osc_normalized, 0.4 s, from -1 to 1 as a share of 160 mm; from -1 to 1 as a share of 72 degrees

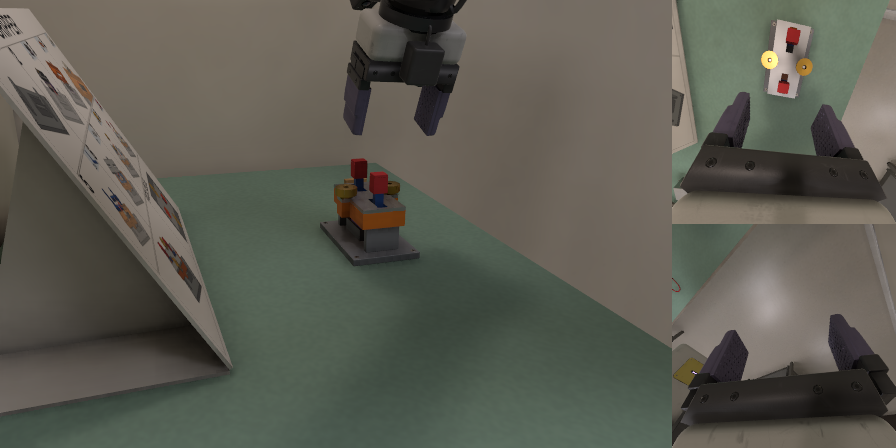R 446 68 321, -4 14 -99, 88 -46 -10, 94. L 455 393 160, 33 5 -94, -3 -100 -6, 71. Base. Camera -124 658 264, 89 -31 -33, -33 -94 1

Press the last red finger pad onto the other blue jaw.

[0.000, 0.000, 0.000, 0.000, 0.000, 0.000, -1.00, -0.073, -0.025, 0.193, 0.042, 0.016, 0.010, -0.99, 0.000, 0.000, 0.000]
